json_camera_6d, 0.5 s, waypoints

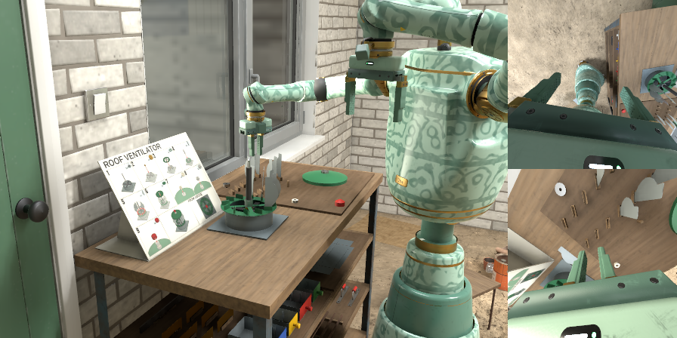R 7 -61 1821, 1 96 29, 84 -16 51, 22. L 259 -123 1089, 0 96 28, -69 -20 69, 110. Base. Camera 621, 0 -96 -28
{"right": {"position": [0.007, -0.061, 1.821], "rotation": [-0.538, -0.239, 0.809, 0.843, -0.158, 0.514], "gripper": 0.022}, "left": {"position": [0.259, -0.123, 1.089], "rotation": [-0.723, 0.194, -0.663, -0.691, -0.202, 0.694], "gripper": 0.110}, "base": [0.000, 0.000, 0.000]}

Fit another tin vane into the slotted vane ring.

{"right": {"position": [0.020, -0.060, 1.886], "rotation": [-0.500, -0.249, 0.829, 0.866, -0.150, 0.477], "gripper": 0.022}, "left": {"position": [0.259, -0.123, 1.089], "rotation": [-0.723, 0.194, -0.663, -0.691, -0.201, 0.694], "gripper": 0.110}, "base": [0.000, 0.000, 0.000]}
